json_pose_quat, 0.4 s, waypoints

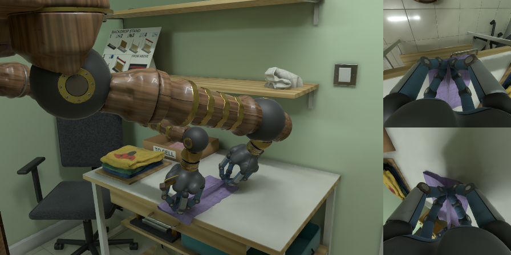R 825 -81 37, -7 59 -81, -78 -54 -32, 2, tips 0 -11 174, 11 0 174, 2 11 174, -10 -2 174. L 548 -55 31, 1 31 -95, -66 71 23, 3, tips 0 12 175, 8 -2 173, -2 -11 175, -10 3 174. Base. Camera -219 -731 617, 76 59 -28, 61 -79 -4
{"right": {"position": [0.825, -0.081, 0.037], "rotation": [0.264, -0.860, 0.403, 0.167], "gripper": 0.002, "thumb": [0.000, -0.011, 0.174], "index": [0.011, 0.000, 0.174], "middle": [0.002, 0.011, 0.174], "ring": [-0.010, -0.002, 0.174]}, "left": {"position": [0.548, -0.055, 0.031], "rotation": [0.060, -0.350, 0.923, 0.146], "gripper": 0.003, "thumb": [0.000, 0.012, 0.175], "index": [0.008, -0.002, 0.173], "middle": [-0.002, -0.011, 0.175], "ring": [-0.010, 0.003, 0.174]}, "base": [0.000, 0.000, 0.000]}

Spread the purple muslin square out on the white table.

{"right": {"position": [0.826, -0.085, 0.036], "gripper": 0.014, "thumb": [0.000, -0.020, 0.178], "index": [0.020, 0.000, 0.178], "middle": [0.000, 0.020, 0.178], "ring": [-0.020, 0.000, 0.178]}, "left": {"position": [0.546, -0.056, 0.031], "gripper": 0.014, "thumb": [0.000, 0.020, 0.179], "index": [0.020, 0.000, 0.179], "middle": [0.000, -0.020, 0.179], "ring": [-0.020, 0.000, 0.179]}}
